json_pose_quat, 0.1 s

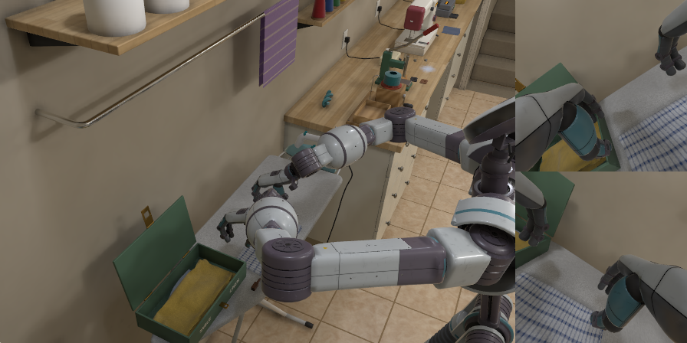R 735 -73 1015, 6 0 -100, 100 3 6, 50, tips 21 23 153, 30 93 154, 6 93 154. L 732 145 1015, 5 0 -100, -100 -2 -5, 50, tips 21 -23 153, 30 -93 154, 6 -93 154. Base. Camera 92 1224 2210, 38 -71 -59, -88 -48 2
{"right": {"position": [0.735, -0.073, 1.015], "rotation": [0.021, 0.695, 0.719, 0.020], "gripper": 0.050, "thumb": [0.021, 0.023, 0.153], "index": [0.030, 0.093, 0.154], "middle": [0.006, 0.093, 0.154]}, "left": {"position": [0.732, 0.145, 1.015], "rotation": [0.021, -0.715, 0.699, -0.018], "gripper": 0.050, "thumb": [0.021, -0.023, 0.153], "index": [0.030, -0.093, 0.154], "middle": [0.006, -0.093, 0.154]}, "base": [0.000, 0.000, 0.000]}

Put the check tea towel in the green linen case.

{"right": {"position": [0.732, -0.111, 1.013], "rotation": [0.012, 0.695, 0.719, 0.011]}, "left": {"position": [0.730, 0.107, 1.013], "rotation": [0.016, -0.713, 0.701, -0.013]}}
